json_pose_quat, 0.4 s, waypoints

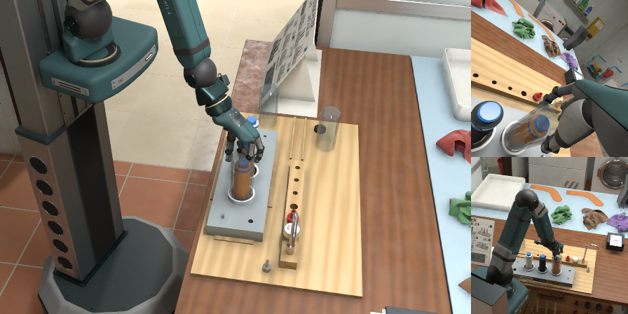R 514 -56 180, 0 0 -100, 99 -15 0, 25, tips -3 21 125, 34 76 126, 6 45 69. Base. Camera 923 -1009 1096, -31 68 -66, 90 43 3
{"arm": {"position": [0.514, -0.056, 0.180], "rotation": [0.000, -0.759, -0.652, 0.002], "gripper": 0.025, "thumb": [-0.003, 0.021, 0.125], "index": [0.034, 0.076, 0.126], "middle": [0.006, 0.045, 0.069]}, "base": [0.000, 0.000, 0.000]}

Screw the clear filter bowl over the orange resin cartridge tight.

{"arm": {"rotation": [-0.001, -0.759, -0.651, 0.003], "gripper": 0.017, "thumb": [0.018, 0.034, 0.122], "index": [0.017, 0.063, 0.124]}}
